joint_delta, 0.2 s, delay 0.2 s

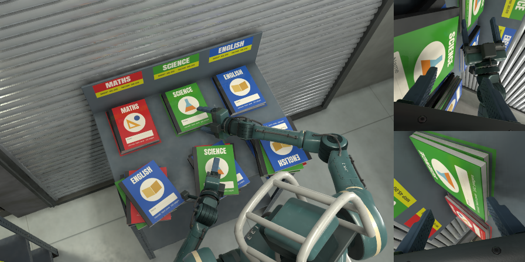R joints 60 26 -83 76 27 -23 -25, 644 -25 946, 71 51 -49, -58 3 -81, 80. L joints 2 22 -40 129 -1 -50 -69, 419 18 992, 77 -50 -39, 33 -21 92, 66. Torso joints 484. Base. Camera -15 287 2302, 41 -18 -90, -37 -93 2

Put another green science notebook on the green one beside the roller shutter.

R514489487473523515489500 L500500500500500499500500 B500500500
